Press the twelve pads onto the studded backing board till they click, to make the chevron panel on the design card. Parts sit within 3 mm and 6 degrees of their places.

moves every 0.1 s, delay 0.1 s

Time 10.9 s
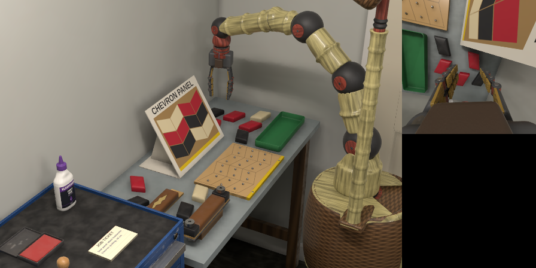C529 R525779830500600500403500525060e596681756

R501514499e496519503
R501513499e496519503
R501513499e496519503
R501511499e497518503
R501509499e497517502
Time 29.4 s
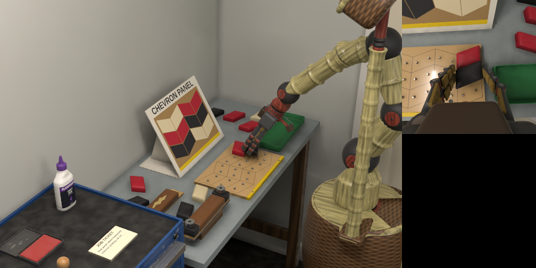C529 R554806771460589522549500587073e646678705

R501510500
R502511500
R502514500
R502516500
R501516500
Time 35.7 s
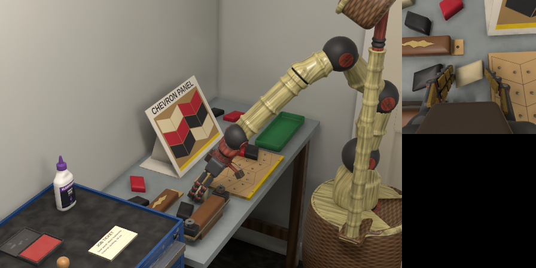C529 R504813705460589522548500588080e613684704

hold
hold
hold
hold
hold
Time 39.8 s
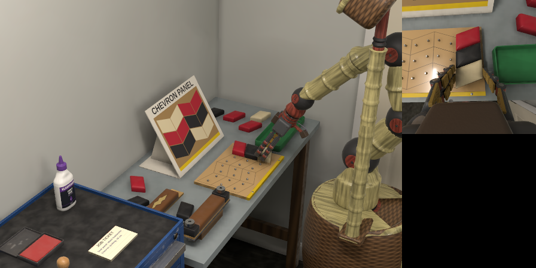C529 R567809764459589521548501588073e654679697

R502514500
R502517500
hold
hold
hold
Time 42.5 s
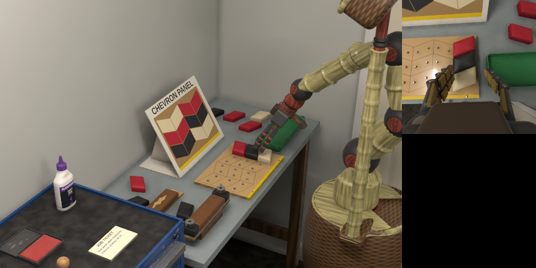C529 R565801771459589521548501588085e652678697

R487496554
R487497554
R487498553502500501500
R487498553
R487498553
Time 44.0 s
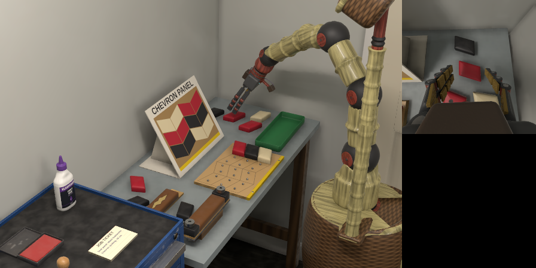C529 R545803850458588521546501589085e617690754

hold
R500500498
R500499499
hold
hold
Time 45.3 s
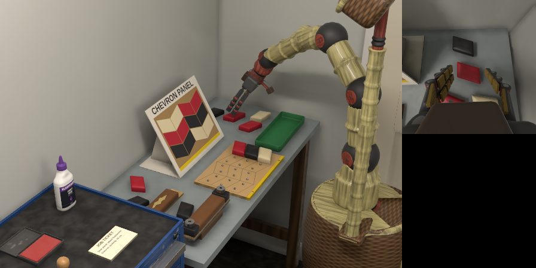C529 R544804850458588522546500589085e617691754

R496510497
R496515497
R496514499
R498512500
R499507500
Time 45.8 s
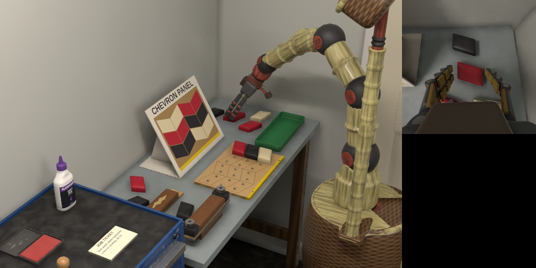C529 R542811850457588522546500589085e615694757

R500502499
hold
hold
R501499499501500500477
hold
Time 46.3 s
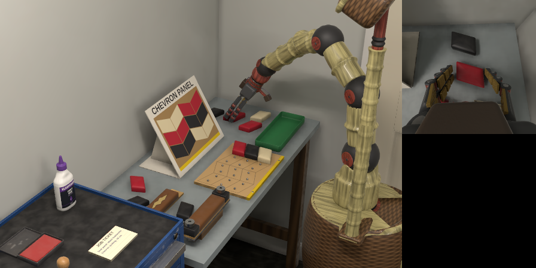C529 R542813850457587522546500589085e615694757

hold
hold
hold
hold
hold
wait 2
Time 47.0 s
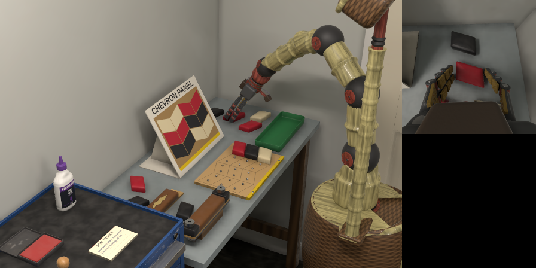C529 R542813850457587523546500589081e615694757

hold
R500498499
hold
hold
hold
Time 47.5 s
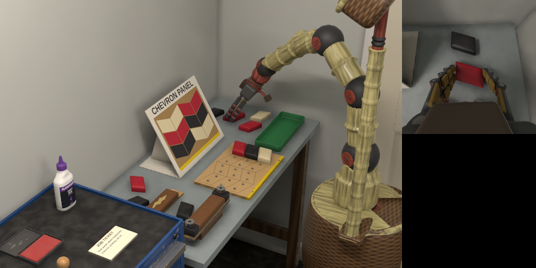C529 R542813850457587523546500589073e615694757

R501488493
R501477486
R502469474501500500500
R503470464501500499500
R503476455501500499500
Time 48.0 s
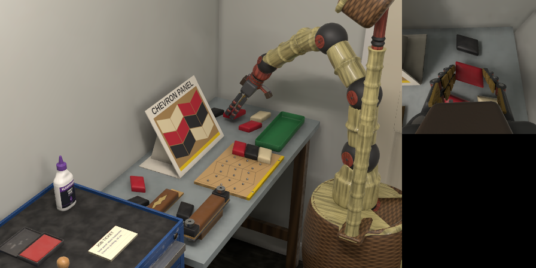C529 R542804843457587524547499588073e619687747

R503484449501500499500
R502493446501500499500
R502497445501500499500
R502499445501500498500
R501499446501500499500
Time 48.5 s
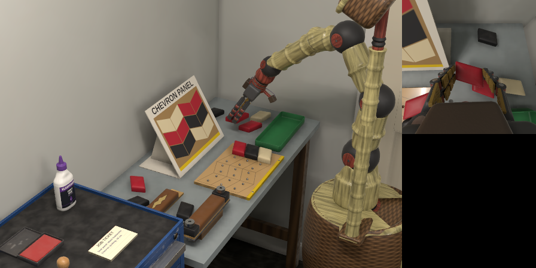C529 R543799819458587527547495588073e625681730

R498499446501500499500
R495499446
R492499446500500499500
R490499446500500499500
R489499447501500499500
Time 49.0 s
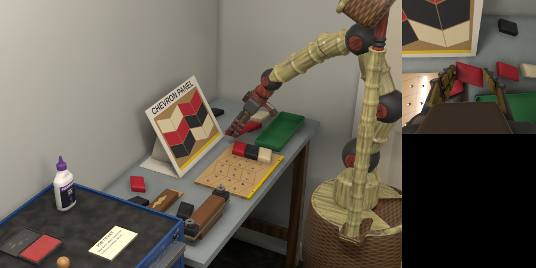C529 R541799788461587531548491587073e635676713

R488499448
R489500453500499500500
R490502460500499499500
R493503470500500499500
R495504478
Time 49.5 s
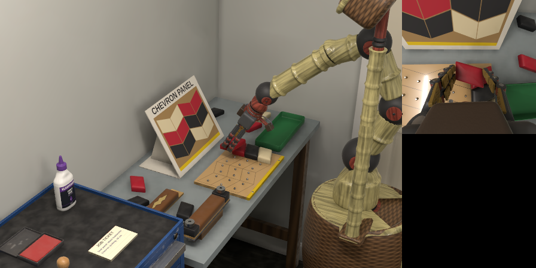C529 R535799766462587533548488587073e639678709

R498503487
R499502493
R500502497
R501503499
R501502500
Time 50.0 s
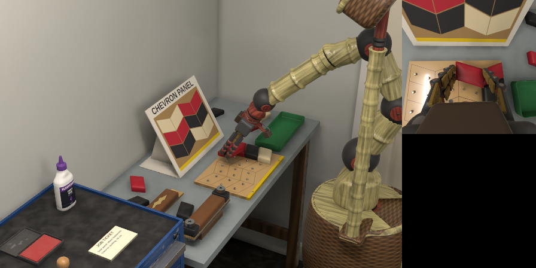C529 R533802759463587533548487587073e639679709

R501501501
hold
hold
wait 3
R502499501
hold
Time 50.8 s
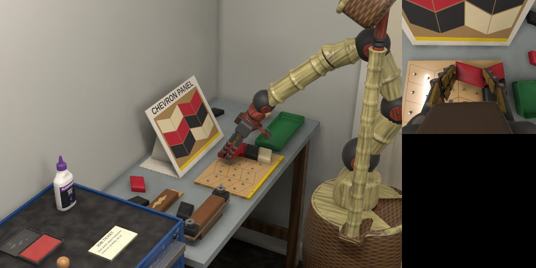C529 R533803759463587533548487587073e639679709

hold
hold
R501500502501500499500
R501503503502501499500
R501507502
R502510500
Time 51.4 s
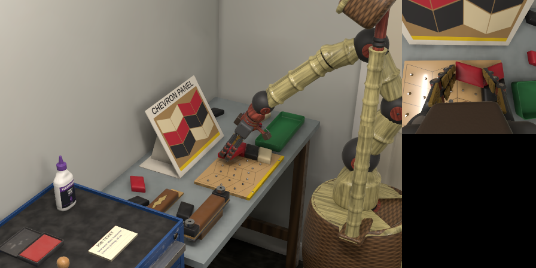C529 R533804760464587535549486586073e638680710

R502509500
R501507500
hold
R502500500
hold
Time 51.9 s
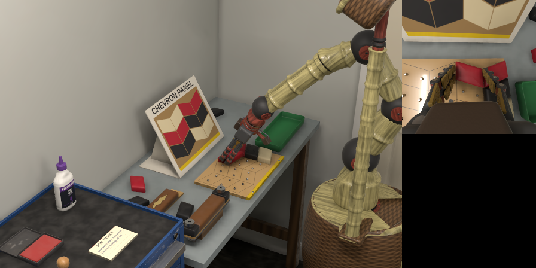C529 R533808760464586535549485586073e636682710

hold
R501499500500500500510
R501499500500500500508
hold
hold
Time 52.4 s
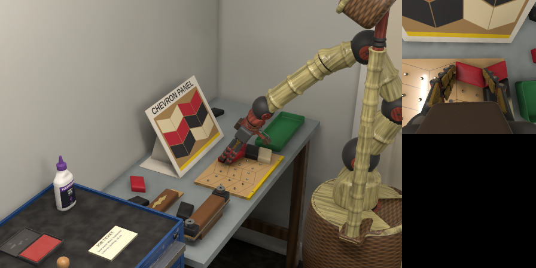C529 R533808760464586535549485586074e636682710

hold
hold
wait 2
R501487502497500499500
R501478504495500498500
R503480515493500497500
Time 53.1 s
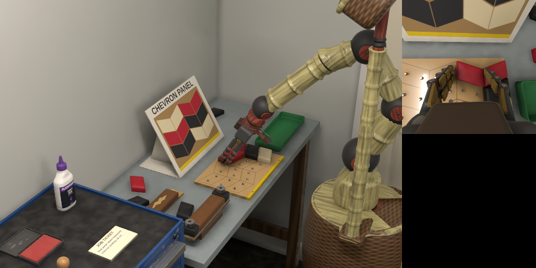C529 R533807760465587534549486586081e636681710

R506490525493500497500
R507499530494500497500
R507505527495501498500
R505511518
R504516508500500499500
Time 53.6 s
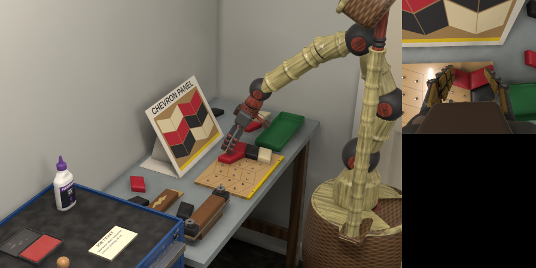C529 R535803771469592523548495587081e631676714

R504517503
R505521504
R505521504
hold
R506519504504501496507
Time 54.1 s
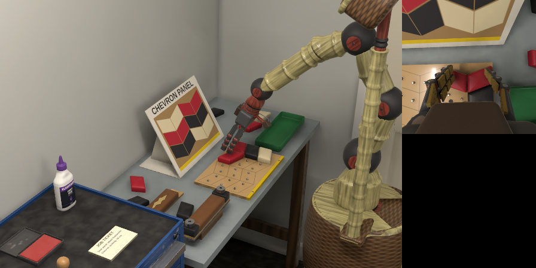C529 R535805773466592519548499588085e628677717

R505519503
hold
hold
hold
hold
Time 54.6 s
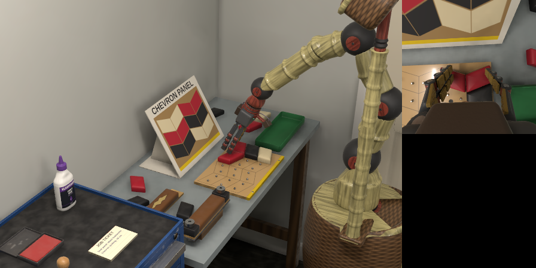C529 R536805773467592519549499587086e628677717

hold
R501507498504499497509
R500497497
R503492507
R505490519503500499510
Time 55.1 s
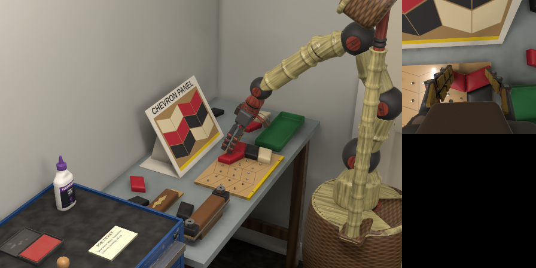C529 R536805773468593520549498587086e629677716

R508491532501500501500
R510494544501500502496
R510497550501500503500
R510498551
R510498551501500502500
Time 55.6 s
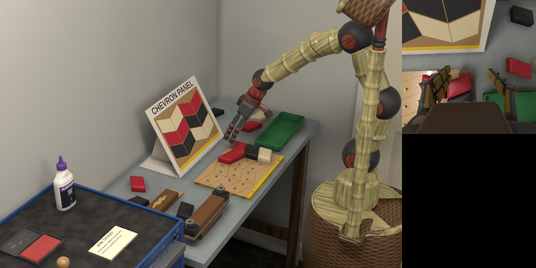C529 R539802791467592522548496588096e627677721

R510498551501500502500
R506498551502501502500
R501498551502501502500
R494499550501500502500
R487499549501500502500
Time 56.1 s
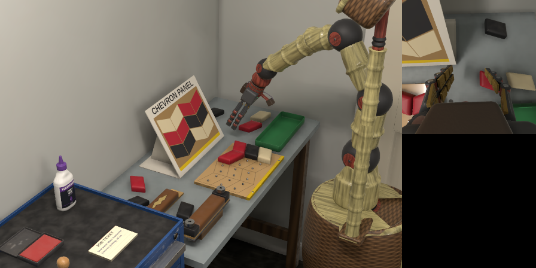C529 R542802818463590523548498588085e622681734

R480498546502500502500
R475497543502500503500
R470497540
R469498538501501503500
R471498535
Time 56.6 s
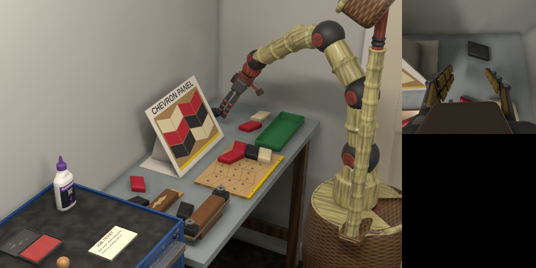C529 R530802845460589523548499588085e609690755

R476498529501500503500
R482496521
R489497513501500502500
R494497506
R497498502
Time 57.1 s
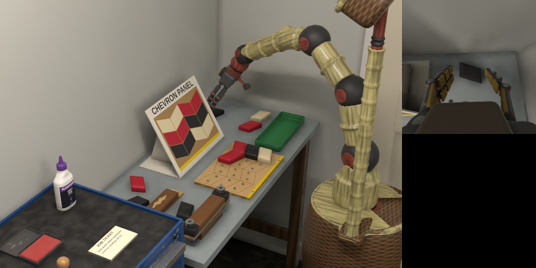C529 R520802857457587523548500588085e604696762

hold
hold
hold
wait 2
R500498498
R500498497
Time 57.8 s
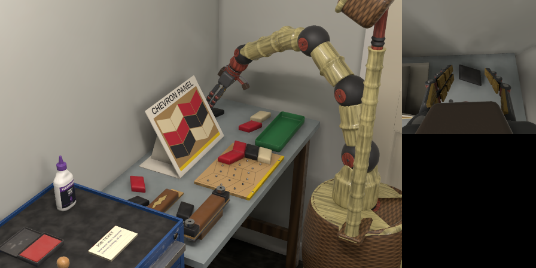C529 R519802858457587524548500588085e604696763

hold
hold
hold
R502508499
R503518500
R501523501
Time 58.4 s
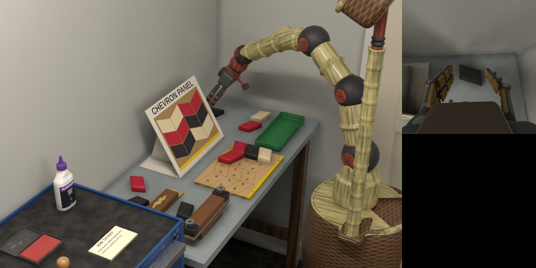C529 R520805858457587524548500588085e603698764

R498518501501500501500
R498512500
R499506499
R500502499
hold
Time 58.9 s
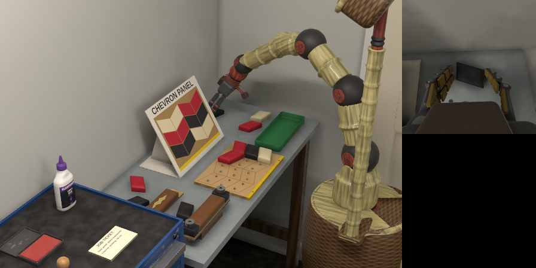C529 R519813858456587524548500588085e602700766

hold
R501498499500500500477
hold
hold
hold
hold
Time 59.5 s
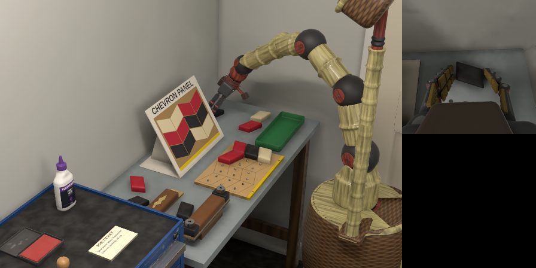C529 R519813858456587524548500588080e602701766

hold
hold
hold
hold
hold
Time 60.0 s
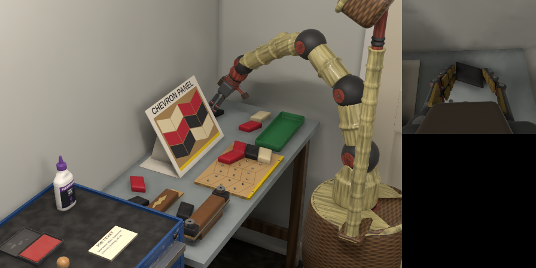C529 R519813858456587524548500588073e602701766

hold
hold
R504489494
R508478488
R515468480501500500500
R521469471501500499500
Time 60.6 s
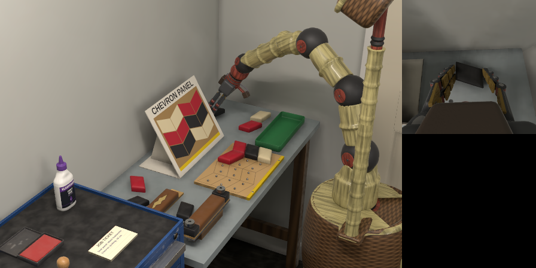C529 R520809857456586524548500588073e604698763

R527476464501500498500
R530485460501500498500
R531492458
R531497457500500499500
R529499455501500498500
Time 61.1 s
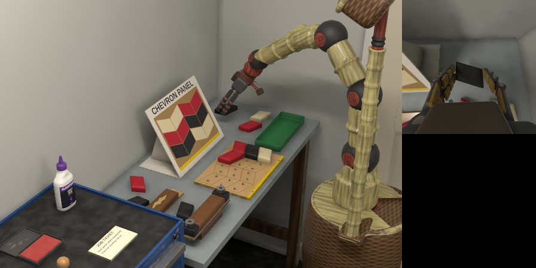C529 R536799836457586527548497588073e619684741

R526500453
R520499450
R515499449500500499500
R509499447501500499500
R504499447501500499500
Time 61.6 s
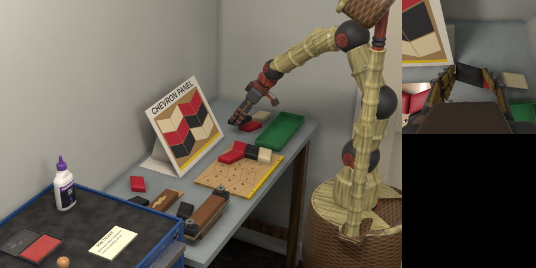C529 R546799813459586529548494587073e628679725

R501499446
R500500447500499499500
R499499446500499499500
R499499446500500499500
R499499446500500499500
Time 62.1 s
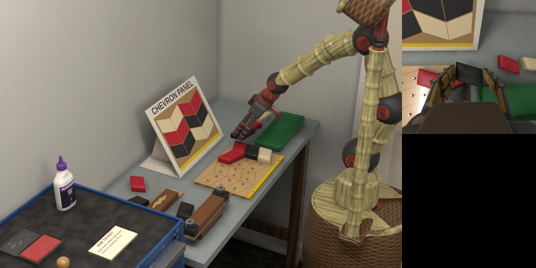C529 R546799785460586532548490587073e638675711

R499500447500499499500
R498500452500499500500
R499502458500499500500
R500504468
R500504478499500499500
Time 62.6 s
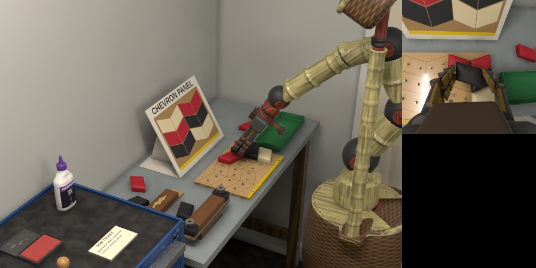C529 R545799758462586534548487587073e652679705

R500503486499500499500
R500502492
R501503497
R501503499
R501502500
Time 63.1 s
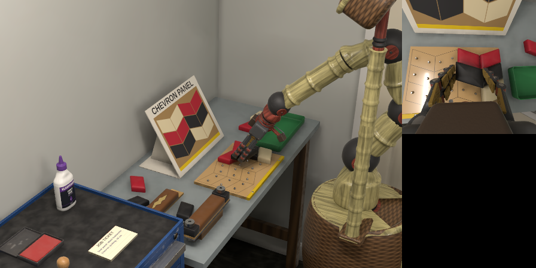C529 R545802753462586534548487587073e652679705

R501501500
hold
hold
hold
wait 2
R502499502
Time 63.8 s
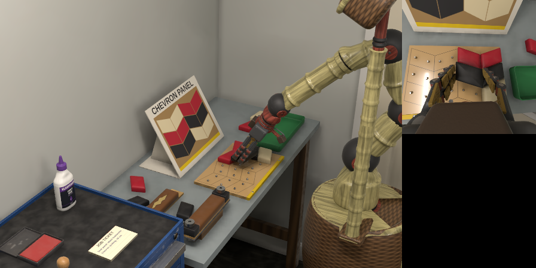C529 R545803753462586534548487587073e651680705

hold
hold
hold
R501500501501500500500
R500502502502501500500
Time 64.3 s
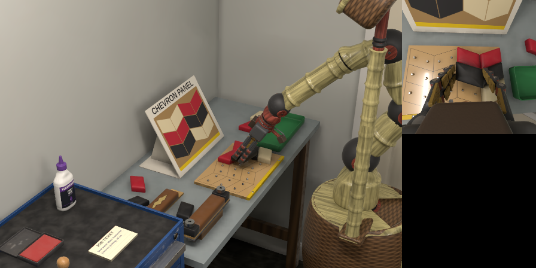C529 R545803753462586534548487587073e651679705

R500507501
R501510500
R502510500
R502507500500500500510
R502503500500500500508
